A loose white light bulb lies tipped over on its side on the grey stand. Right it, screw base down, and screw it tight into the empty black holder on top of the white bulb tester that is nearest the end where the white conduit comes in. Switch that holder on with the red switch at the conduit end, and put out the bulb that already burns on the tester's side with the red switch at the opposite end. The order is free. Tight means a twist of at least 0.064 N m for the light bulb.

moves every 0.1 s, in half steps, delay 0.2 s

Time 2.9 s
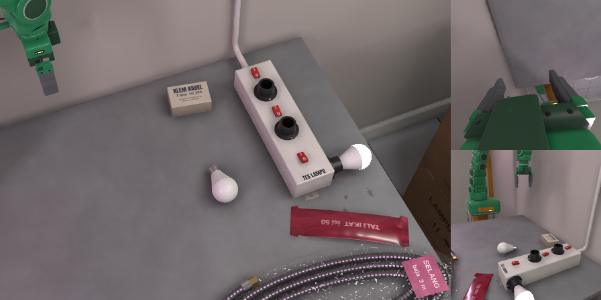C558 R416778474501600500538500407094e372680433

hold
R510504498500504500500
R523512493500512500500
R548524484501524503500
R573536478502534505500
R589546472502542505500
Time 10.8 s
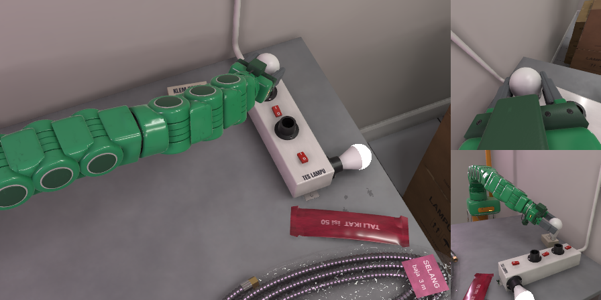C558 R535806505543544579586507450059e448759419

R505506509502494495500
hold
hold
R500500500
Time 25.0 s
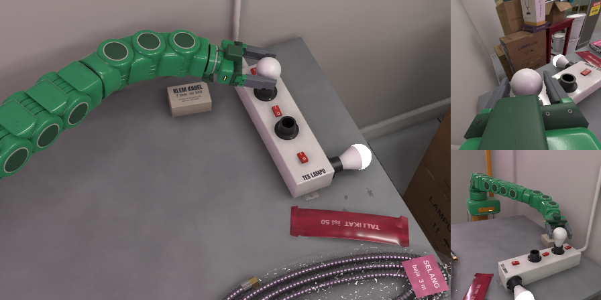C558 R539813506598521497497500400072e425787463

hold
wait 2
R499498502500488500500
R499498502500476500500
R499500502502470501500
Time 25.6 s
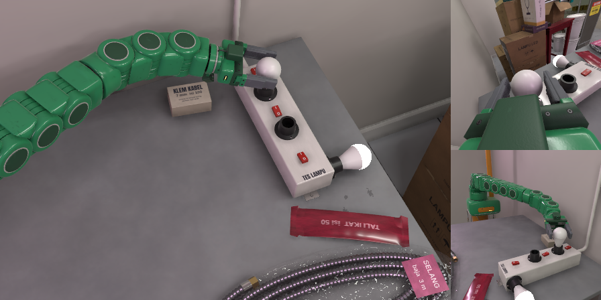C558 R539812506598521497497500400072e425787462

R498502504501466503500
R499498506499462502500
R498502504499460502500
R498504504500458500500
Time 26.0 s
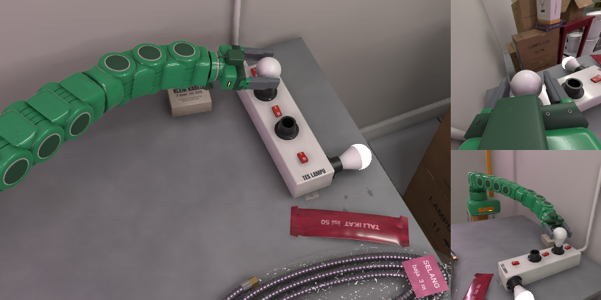C558 R539812507597520516516501401072e428780450

R498502505502456501500
R495502507502456501500
R496500505500458500500
R495500507500456500500
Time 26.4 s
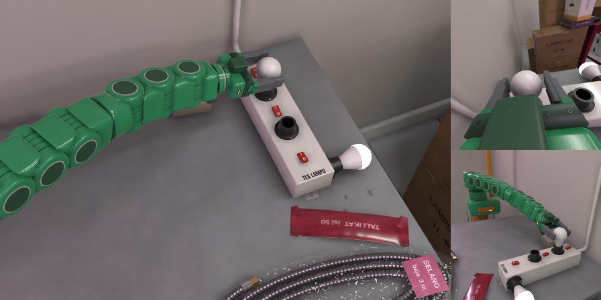C558 R539812508588520543543500410072e433780433

R495500507500456500500
R494500504500458500500
R494504504502458501500
R497502503502458501500
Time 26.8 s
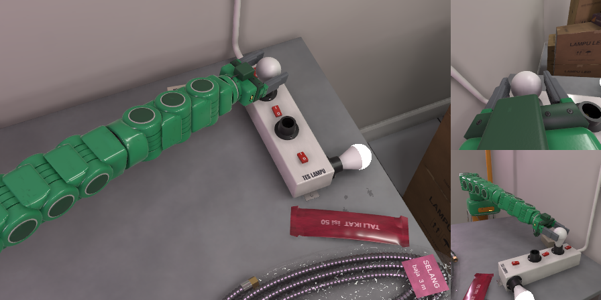C558 R538812509572521566568500426072e440785420

R497500503501462498500
R495504502501464498500e537534490
R495504502500474500500e527526499
Re511514500
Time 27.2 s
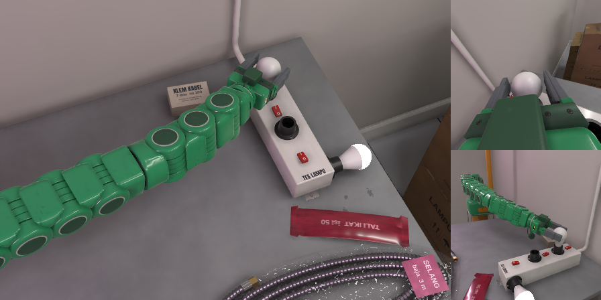C558 R537812510551521583585500448072e449790414

hold
R497500501502498501483
hold
hold
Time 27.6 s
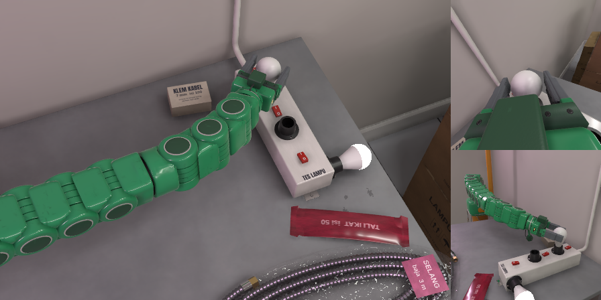C558 R537812510541521589591500458072e452793414

hold
hold
R502498501501510498496e489478500
R503498499500524500500e475466502
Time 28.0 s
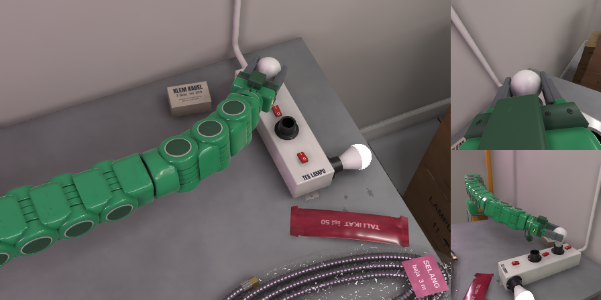C558 R537812510541521589591501458058e452794413

R503498499498532499500e464470508
R503498497500536500500
R502498496502538501500
R502500496501538503500
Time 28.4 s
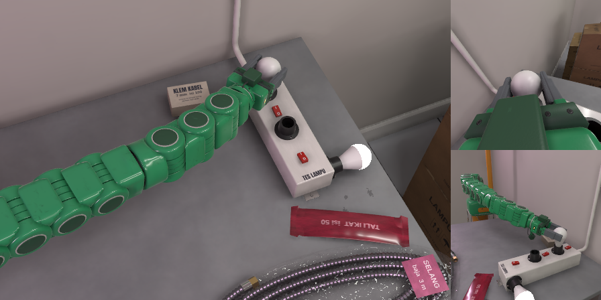C558 R538812509557521579581500442059e448789414

R500500496501536503500
R501500494501538503500
R501500494502538501500
R501502494502538501500
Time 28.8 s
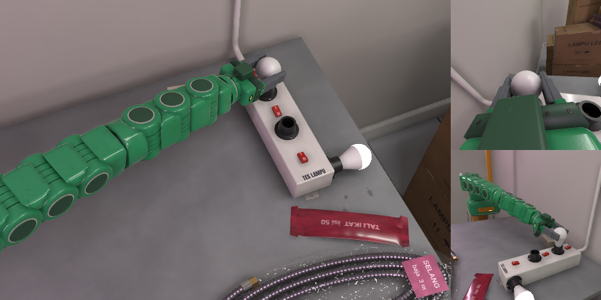C558 R538812508577521560561499421058e439784422

R501502494501538503500e472486568
R501502494501538503500e474492574
R501502494502538501500e475496576
R501502494504538502500e479504578
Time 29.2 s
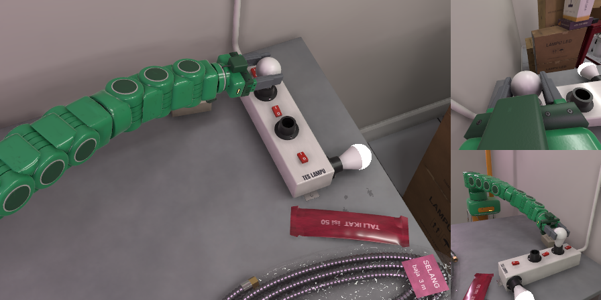C558 R539812507591521535536499407058e432780436

R500502496504536502500
R500502496504532502500
R500502496502530501514
R499504497502522501500
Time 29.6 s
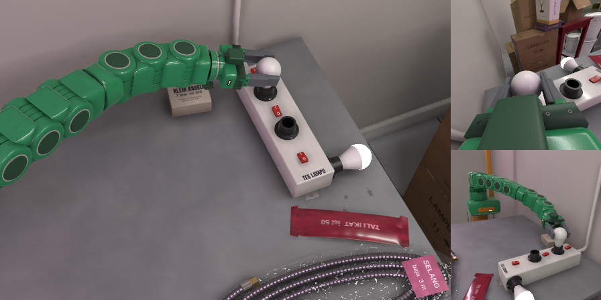C558 R539812506597521508509499400058e427780453

hold
R498504499
hold
R499500502500492500500
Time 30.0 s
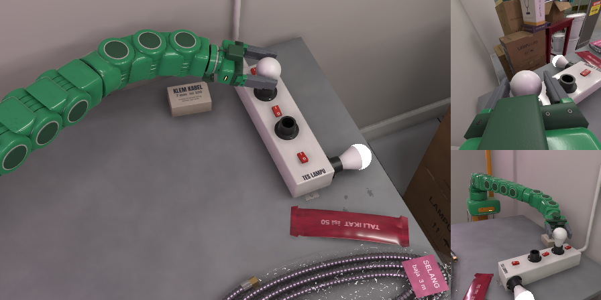C558 R539812506598521497497500400072e425785463

R501498503500480500500
R502500501500472500500
R500498504502466501500
R500498504502462501500
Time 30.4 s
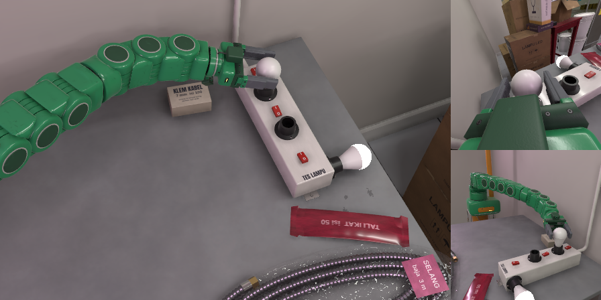C558 R539813506598521506506500400072e426782459

R499500502500460500500
R498500504500458500500
R498498505501458503500
R498498505501458503500
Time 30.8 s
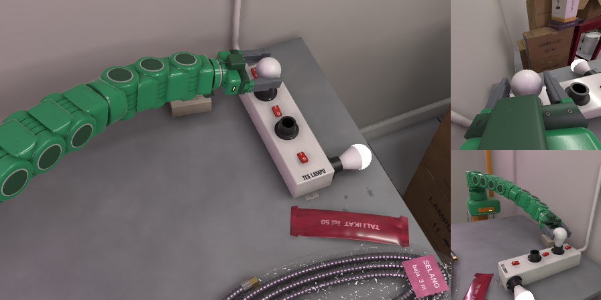C558 R539813507593520531532500405072e430779443

R498498504502456501500
R499498502503456499500
R497498503501458498500
R497496503501458498500
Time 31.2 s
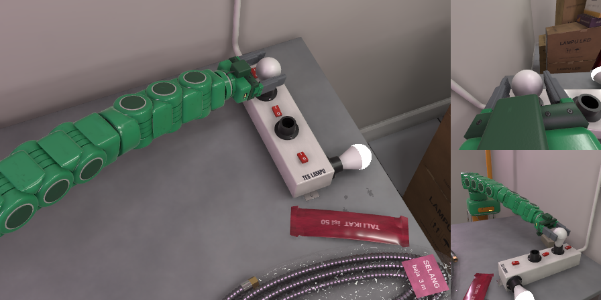C558 R538813508580521557558501419072e436781427

R497500503502456501500
R497500501502458501500
R497496501501462498500
R497502501501466498500e538534488
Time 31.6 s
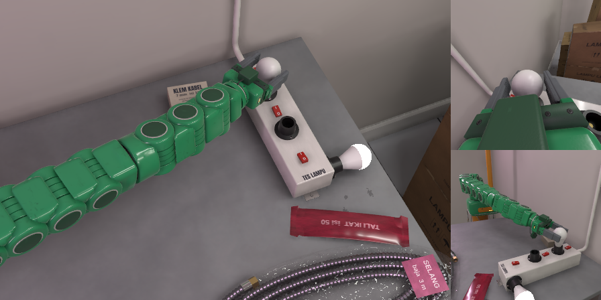C558 R537813510560521577579501439072e444788416

R498502499501472498500
hold
R498498499
hold
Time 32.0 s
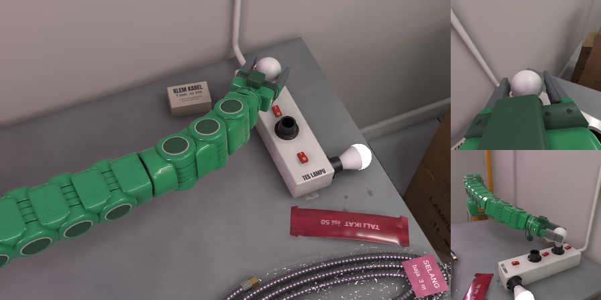C558 R537813510542521588590500457072e451794414

R500498500500500500483
hold
hold
hold
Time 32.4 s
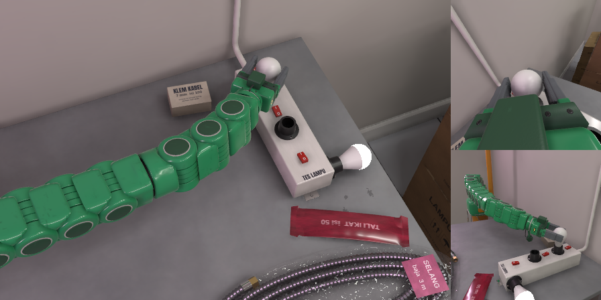C558 R537813510541521589591500458060e452795413

R501496503502506501500
R502496501502518501496e482474501
R503496499500528500505
R503496497500534500500
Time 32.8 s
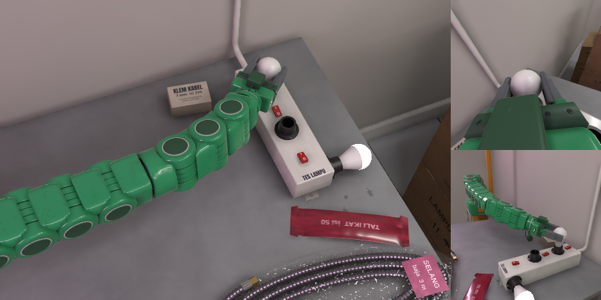C558 R537813510545520587589500454059e451794413

R503498497500536500500
R502498496502536501500
R502498496501538503500
R501498494501538503500
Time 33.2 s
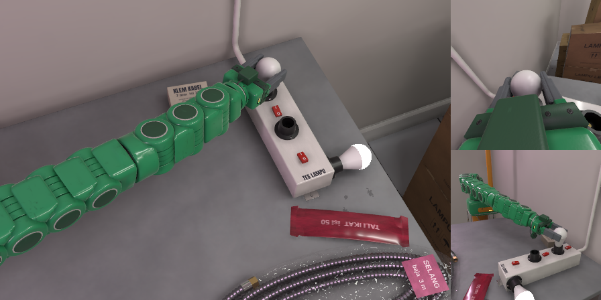C558 R538813509564521574576499435059e444788416

R501500494502538501500
R500500496502538501500
R500500496501538503500
R501502494501538503500e472484573
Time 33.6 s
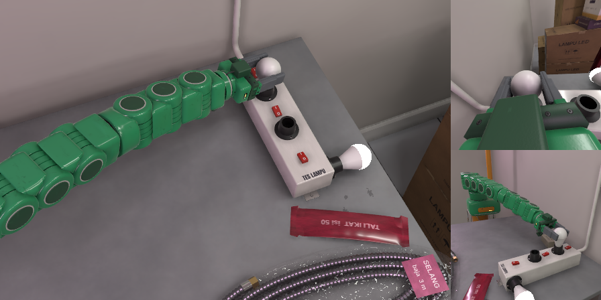C558 R539813508584520550551499414058e436782427

R501502494504538502500e475498572
R500502496504538502500e478502575
R500502496504536502500
R500502496504534502500
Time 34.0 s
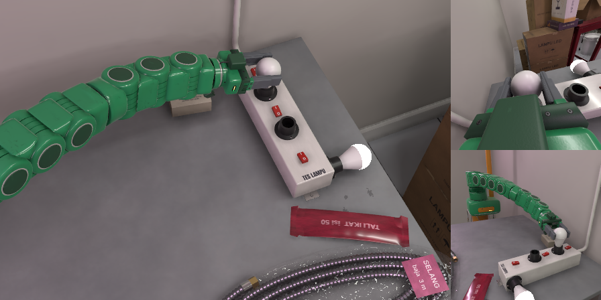C558 R539812507595520524524499403058e430778444

R500502496504532502500
R497502497502526501514
hold
hold
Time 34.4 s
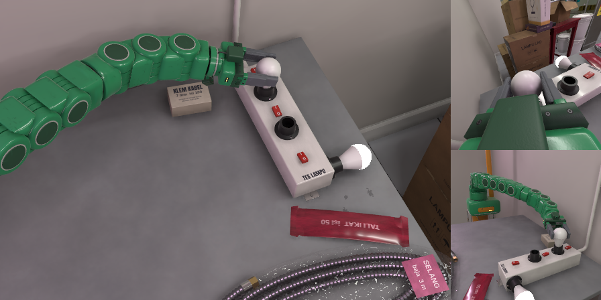C558 R539812506598521499500499400058e425782460

R502504496
hold
hold
R502500501502488501500
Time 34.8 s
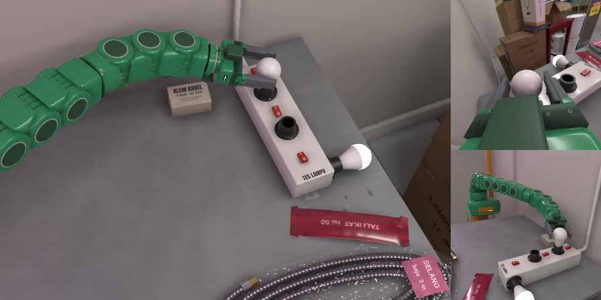C558 R539813506598521497497500400072e424784463

R501498503502474501500
R500498504500468500500
R498498504500464500500
R500500504502462501500
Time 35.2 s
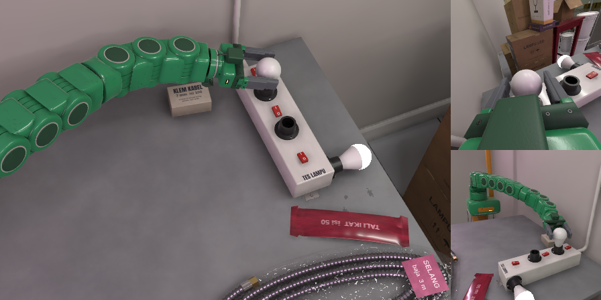C558 R539813506598521508508500400072e426781458

R500500504502460501500
R498500505500458500500
R498498504500458500500
R498498504502458501500
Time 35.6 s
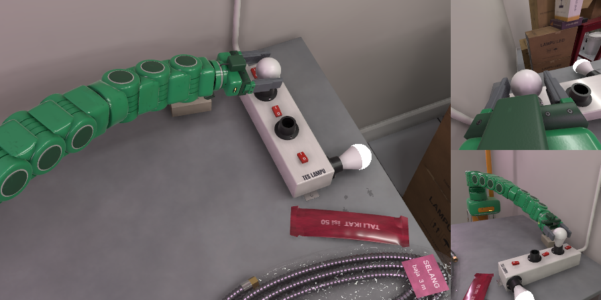C558 R539813507592520534534500406072e430778442

R498496505502458501500
R498496504500456500500
R496496505501456498500
R497496503503458499500
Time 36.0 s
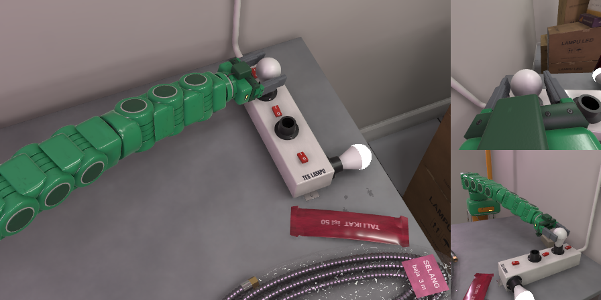C558 R538813509578521559560500420072e437782426

R497500503503458499500
R499496502501460498500
R497502501501464498500e540536483
R497498501503466499500e536536494
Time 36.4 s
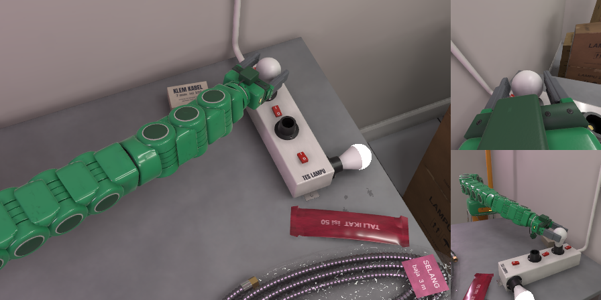C558 R537813510558521579581500441072e445790415

R497496501502476501500e524530500
R498498499500490500500
hold
R499500502501500498483
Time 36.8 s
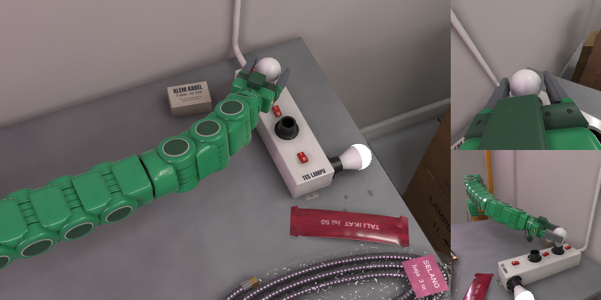C558 R537813510541521588590500457072e452796413

hold
hold
hold
hold
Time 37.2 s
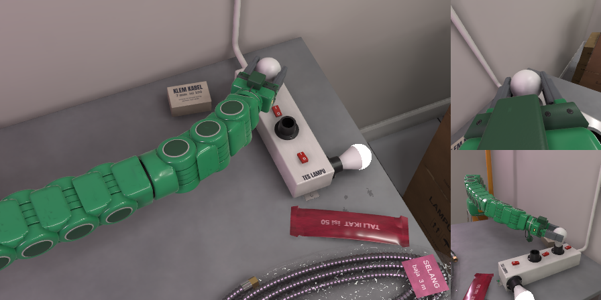C558 R537813510542520589591500458058e452797414

R502498501502510501496e492480499
R503498499500524500500
R503498497499530502500
R503498497501534503500
R502498495501536503500
